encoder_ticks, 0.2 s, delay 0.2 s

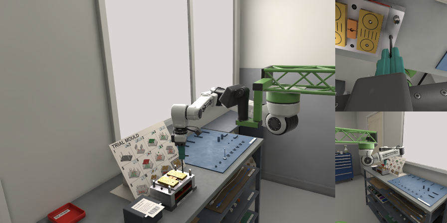R joints 18 101 -86 120 101 -88 77, 716 268 170, 0 0 -100, 43 -90 0, 4. Torso joints 385. Base. Camera 59 1229 717, 58 -77 -26, -81 -59 -6
2250,3198,1068,3416,3200,1048,2923,4,385,0,0,2048

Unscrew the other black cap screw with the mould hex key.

2250,3159,1095,3416,3180,1008,2296,0,385,0,0,2048
